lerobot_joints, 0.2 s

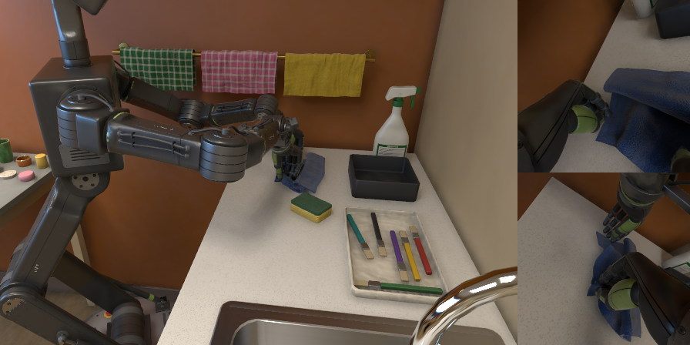R joints 84 37 -94 92 78 -45 11, 546 -81 928, 1 1 -100, 67 74 1, 0, tips 18 44 123, 21 59 127, 4 52 125, -12 48 122, -27 49 109. L joints 59 2 -51 68 10 -92 66, 628 41 924, 2 0 -100, -91 -41 -2, 0, tips 14 -58 118, 22 -51 123, 3 -52 125, -12 -50 122, -28 -51 110. Torso joints 440. Base. Camera 176 -1070 1483, 25 85 -46, 96 -28 0
{"right_j1.pos": 83.5, "right_j2.pos": 37.3, "right_j3.pos": -94.5, "right_j4.pos": 92.1, "right_j5.pos": 77.8, "right_j6.pos": -44.8, "right_j7.pos": 10.7, "right_grip.pos": 0, "right_thumb_x.pos": 18.2, "right_thumb_y.pos": 43.6, "right_thumb_z.pos": 122.7, "right_index_x.pos": 20.8, "right_index_y.pos": 58.6, "right_index_z.pos": 126.7, "right_middle_x.pos": 3.9, "right_middle_y.pos": 52.3, "right_middle_z.pos": 124.8, "right_ring_x.pos": -12.4, "right_ring_y.pos": 47.6, "right_ring_z.pos": 121.6, "right_little_x.pos": -27.2, "right_little_y.pos": 49.4, "right_little_z.pos": 109.3, "left_j1.pos": 59.1, "left_j2.pos": 1.9, "left_j3.pos": -50.9, "left_j4.pos": 67.7, "left_j5.pos": 9.5, "left_j6.pos": -92.2, "left_j7.pos": 65.6, "left_grip.pos": 0, "left_thumb_x.pos": 13.8, "left_thumb_y.pos": -57.8, "left_thumb_z.pos": 118.0, "left_index_x.pos": 21.9, "left_index_y.pos": -51.2, "left_index_z.pos": 123.2, "left_middle_x.pos": 3.2, "left_middle_y.pos": -52.4, "left_middle_z.pos": 124.8, "left_ring_x.pos": -12.4, "left_ring_y.pos": -49.6, "left_ring_z.pos": 121.8, "left_little_x.pos": -27.6, "left_little_y.pos": -51.4, "left_little_z.pos": 109.6, "t1.pos": 440.3, "forward.pos": 0.0, "left.pos": 0.0, "turn_left.pos": 0.0}

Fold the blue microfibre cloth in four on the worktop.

{"right_j1.pos": 83.5, "right_j2.pos": 37.2, "right_j3.pos": -94.5, "right_j4.pos": 92.0, "right_j5.pos": 77.8, "right_j6.pos": -44.9, "right_j7.pos": 10.8, "right_grip.pos": 0, "right_thumb_x.pos": 20.7, "right_thumb_y.pos": 75.5, "right_thumb_z.pos": 104.1, "right_index_x.pos": 19.3, "right_index_y.pos": 33.2, "right_index_z.pos": 114.7, "right_middle_x.pos": 4.7, "right_middle_y.pos": 43.0, "right_middle_z.pos": 120.0, "right_ring_x.pos": -12.4, "right_ring_y.pos": 47.5, "right_ring_z.pos": 121.6, "right_little_x.pos": -27.1, "right_little_y.pos": 49.4, "right_little_z.pos": 109.3, "left_j1.pos": 59.0, "left_j2.pos": 1.9, "left_j3.pos": -50.9, "left_j4.pos": 67.5, "left_j5.pos": 9.6, "left_j6.pos": -92.0, "left_j7.pos": 65.4, "left_grip.pos": 0, "left_thumb_x.pos": 15.3, "left_thumb_y.pos": -45.4, "left_thumb_z.pos": 124.2, "left_index_x.pos": 20.9, "left_index_y.pos": -52.2, "left_index_z.pos": 125.6, "left_middle_x.pos": 4.3, "left_middle_y.pos": -47.9, "left_middle_z.pos": 125.2, "left_ring_x.pos": -12.3, "left_ring_y.pos": -47.4, "left_ring_z.pos": 121.6, "left_little_x.pos": -27.3, "left_little_y.pos": -49.3, "left_little_z.pos": 109.4, "t1.pos": 440.2, "forward.pos": -0.2, "left.pos": 0.1, "turn_left.pos": 0.0}
